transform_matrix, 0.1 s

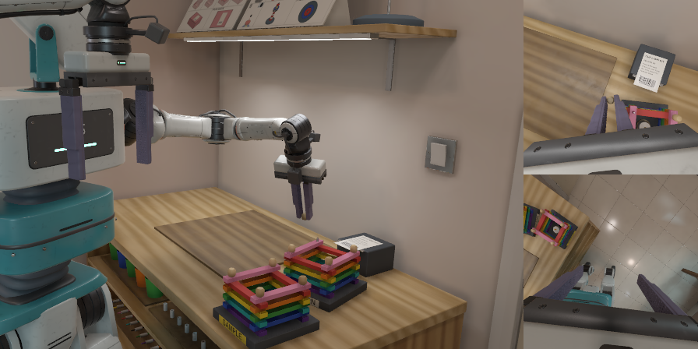R 356 -109 406, 0 0 -100, 0 -100 0, 128. L 390 554 159, -1 34 -94, 100 4 0, 17. Base. Camera 925 -667 572, -47 85 -23, 87 49 3
right matrix: 1.000 0.000 0.000 0.356 0.000 -1.000 0.000 -0.109 0.000 0.000 -1.000 0.406; gripper: 0.128
left matrix: -0.033 0.999 -0.013 0.390 0.939 0.036 0.342 0.554 0.343 -0.001 -0.940 0.159; gripper: 0.017
base: 0.000 0.000 0.000

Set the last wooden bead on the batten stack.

right matrix: 1.000 0.000 -0.001 0.356 0.000 -1.000 0.001 -0.110 -0.001 -0.001 -1.000 0.405
left matrix: -0.035 0.999 -0.014 0.426 0.938 0.038 0.345 0.518 0.345 -0.001 -0.939 0.153; gripper: 0.000
